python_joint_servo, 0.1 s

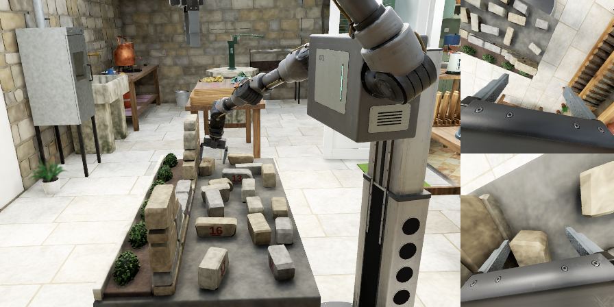R joints 50 57 -108 19 -33 37 4, 391 -789 45, 16 -4 -99, -95 27 -17, 110. L joints 146 -5 -144 61 -84 75 129, 544 140 671, 0 0 -100, 0 100 0, 110. Torso joints 813. Base. Camera 629 1060 702, -17 -93 -32, -98 19 -3
right.servo_j([0.881, 0.998, -1.889, 0.329, -0.569, 0.641, 0.076])
right.gripper.move(0.110)
left.servo_j([2.553, -0.093, -2.508, 1.061, -1.475, 1.301, 2.258])
left.gripper.move(0.110)
torso.move(0.813)
base.move(0.000, 0.000, 0.000)

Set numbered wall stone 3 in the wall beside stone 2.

right.servo_j([0.889, 1.067, -1.768, 0.479, -0.672, 0.490, 0.058])
left.servo_j([2.554, -0.091, -2.505, 1.063, -1.476, 1.298, 2.258])
